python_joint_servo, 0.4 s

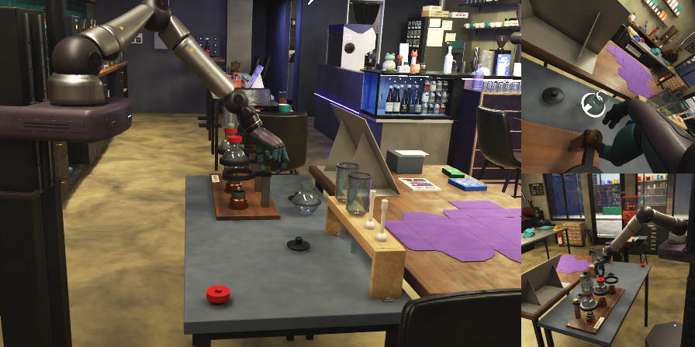R joints -71 69 -42 92 39 9 27, 533 316 150, 0 0 -100, 100 -10 0, 33, tips 14 22 124, 23 70 125, 6 70 125, -10 40 66, -21 40 59. Torso joints 824. Base. Camera 598 -1229 544, -6 96 -26, 100 7 3
arm.servo_j([-1.232, 1.204, -0.733, 1.598, 0.682, 0.160, 0.473])
arm.gripper.move(0.033)
arm.move_thumb(0.014, 0.022, 0.124)
arm.move_index(0.023, 0.070, 0.125)
arm.move_middle(0.006, 0.070, 0.125)
arm.move_ring(-0.010, 0.040, 0.066)
arm.move_little(-0.021, 0.040, 0.059)
torso.move(0.824)
base.move(0.000, 0.000, 0.000)

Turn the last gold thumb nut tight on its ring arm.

arm.servo_j([-1.367, 1.275, -0.829, 1.534, 0.698, 0.271, 0.600])
arm.gripper.move(0.032)
arm.move_thumb(0.017, 0.025, 0.124)
arm.move_index(0.023, 0.071, 0.125)
arm.move_middle(0.006, 0.071, 0.125)
base.move(0.000, 0.000, 0.001)
